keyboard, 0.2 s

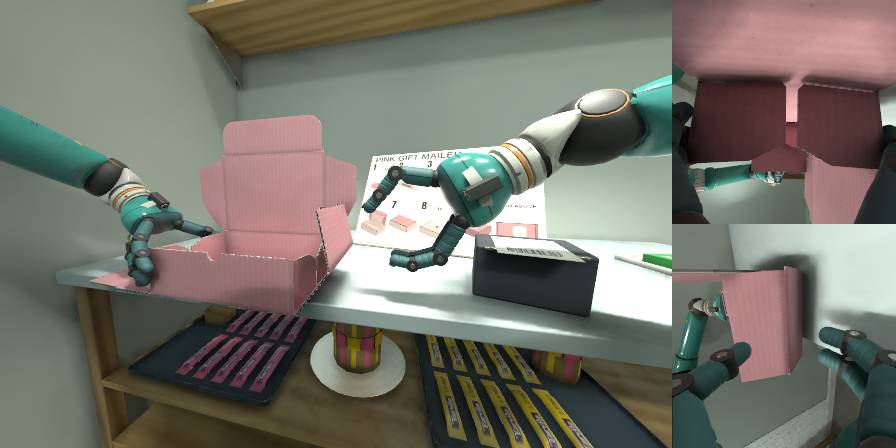R 68 52 305, -83 49 27, 48 87 -12, 62, tips 0 -39 142, 12 40 144, -12 40 144. L -239 112 378, 78 59 -18, 23 0 97, 126, tips 0 93 133, 12 -86 139, -12 -90 137. Base. Head 14 8. Camera 948, 0 14 99, 100 0 0

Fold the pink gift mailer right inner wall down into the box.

R> a2 f9 w1 x4 thumb 0 -4 -5 index 0 1 -7 middle 0 1 -7
